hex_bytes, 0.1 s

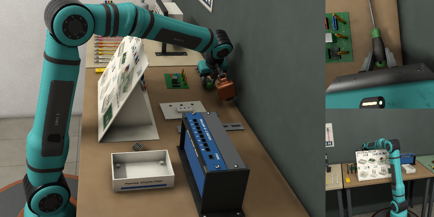R 221 638 1311, -2 90 44, 97 -10 23, 32. Base. Camera 660, 2 51 86, 100 -5 0

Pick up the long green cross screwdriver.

8358027517E88017D5CD7800800800
